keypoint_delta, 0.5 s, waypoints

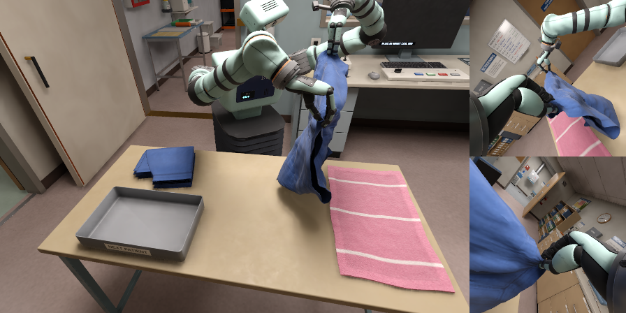R 184 283 496, 29 94 -18, 80 -35 -49, 0, tips 11 33 105, 18 43 105, 3 41 106. L 271 211 771, -6 98 -20, 28 21 94, 0, tips 13 -31 105, 18 -42 106, 3 -43 106. Base. Camera 653, -3 60 80, 100 5 0

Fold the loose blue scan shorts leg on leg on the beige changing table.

R500500500t509542471i497472482m502483489 L500500500501501504499499496t507455470i495530481m501516490 B500500500
